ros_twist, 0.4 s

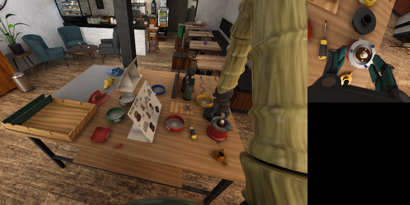R 592 -604 213, 14 -33 -94, -42 -87 24, 72. Base. Head -16 40. Camera 132 -24 818, 74 -21 -64, -27 -96 0

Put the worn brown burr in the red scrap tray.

twist: {linear: {x: -0.015, y: -0.077, z: -0.033}, angular: {x: 0.36, y: 0.19, z: -0.09}}
gripper: {position: 0.072}
cmd_vel: {linear: {x: 0.000, y: 0.000}, angular: {z: 0.000}}
head: {pan: 0.00, tilt: 0.00}
